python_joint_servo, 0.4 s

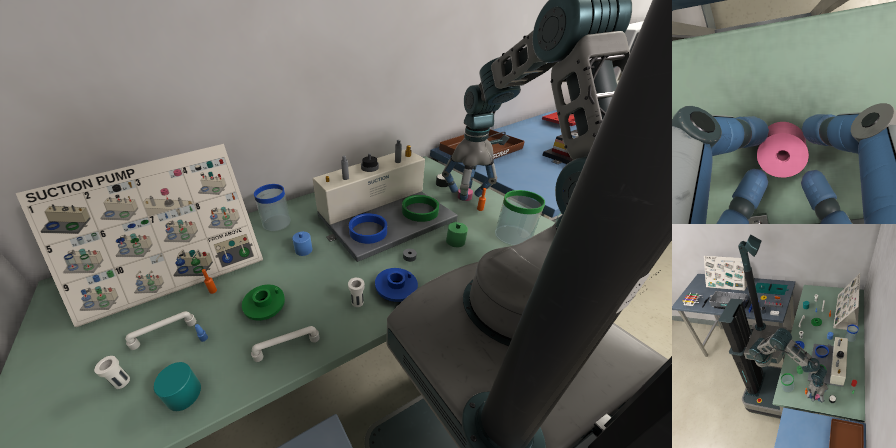R joints 87 -69 33 100 0 47 -145, 455 -293 30, 0 0 -100, -59 80 0, 46, tips 0 -30 158, 33 0 157, 0 34 157, -33 0 157. Torso joints 587. Base. Camera -130 376 534, 75 -30 -59, -43 -90 -9
arm.servo_j([1.518, -1.198, 0.570, 1.748, -0.002, 0.823, -2.525])
arm.gripper.move(0.046)
arm.move_thumb(0.000, -0.030, 0.158)
arm.move_index(0.033, 0.000, 0.157)
arm.move_middle(0.000, 0.034, 0.157)
arm.move_ring(-0.033, 0.000, 0.157)
torso.move(0.587)
base.move(0.000, 0.000, 0.000)

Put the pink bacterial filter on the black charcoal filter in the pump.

arm.servo_j([1.518, -1.198, 0.583, 1.753, -0.002, 0.802, -2.525])
arm.gripper.move(0.022)
arm.move_thumb(0.000, -0.022, 0.157)
arm.move_index(0.025, 0.000, 0.157)
arm.move_middle(0.000, 0.031, 0.157)
arm.move_ring(-0.026, 0.000, 0.157)
